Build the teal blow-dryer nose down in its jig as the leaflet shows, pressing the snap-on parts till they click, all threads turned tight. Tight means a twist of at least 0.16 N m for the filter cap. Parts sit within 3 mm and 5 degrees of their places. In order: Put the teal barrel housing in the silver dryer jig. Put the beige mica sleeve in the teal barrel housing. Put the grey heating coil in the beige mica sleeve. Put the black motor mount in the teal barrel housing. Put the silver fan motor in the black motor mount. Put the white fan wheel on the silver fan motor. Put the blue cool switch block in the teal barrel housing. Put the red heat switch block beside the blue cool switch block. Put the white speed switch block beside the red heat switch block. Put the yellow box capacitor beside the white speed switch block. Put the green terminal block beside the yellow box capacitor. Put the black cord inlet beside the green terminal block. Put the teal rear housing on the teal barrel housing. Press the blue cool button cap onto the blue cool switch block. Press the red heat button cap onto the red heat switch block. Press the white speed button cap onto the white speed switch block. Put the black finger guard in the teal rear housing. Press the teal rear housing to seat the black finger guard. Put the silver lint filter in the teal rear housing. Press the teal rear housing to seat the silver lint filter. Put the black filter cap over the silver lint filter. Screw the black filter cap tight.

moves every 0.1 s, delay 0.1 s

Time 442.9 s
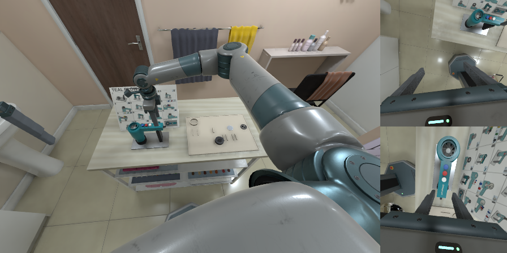C552 R458639366500600500492499600055e541554364 L382580290500600500591500541128e355489213 E476552

R566517511
R566517511
R565517510
R566517510
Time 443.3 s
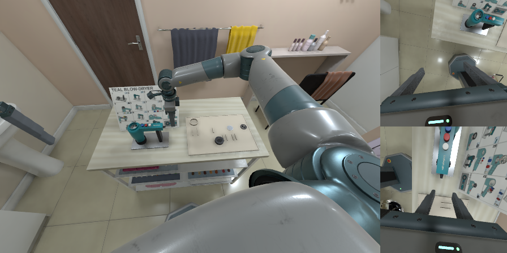C552 R477644370500600500492500600055e557556365 L382580290500600500591500541128e355489212 E476552

R566517511
R566518511
R566518511e552503486
R565518510
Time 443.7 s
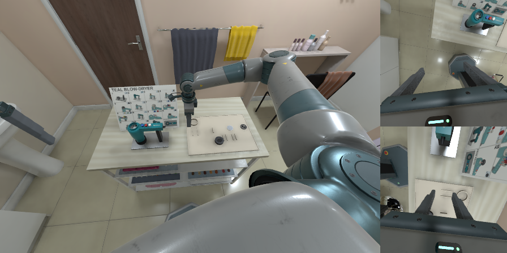C552 R502651374500600500492500600055e582559360 L382580290500600500591500541128e355489213 E476552

R565516511
R565517511
R565517511
R565518511
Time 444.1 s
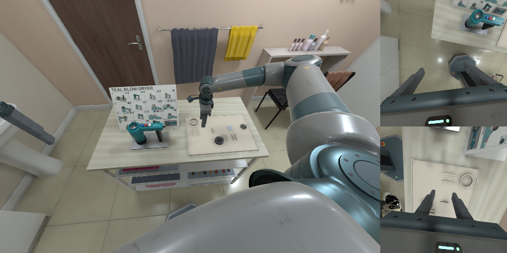C552 R524657378500600500492500600055e600560353 L382580290500600500591500541128e355489213 E476552

R565517511
R565517511e536502477
R565517511e535500476
R565517510e531501477
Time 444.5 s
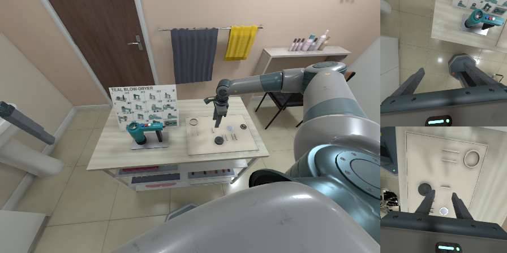C552 R546664383500600500492500600055e614561344 L382580290500600500591500541128e354489213 E476552

R564517511e528501478
R564517511
R565517511
R565517510
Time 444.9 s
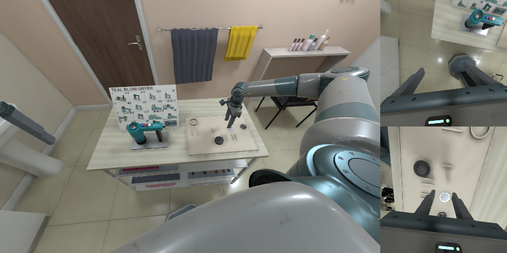C552 R568670387500600500492500600055e624561336 L382580290500600500591500541128e354489213 E476552

R564516511
R560515510
R553513509
R542511506
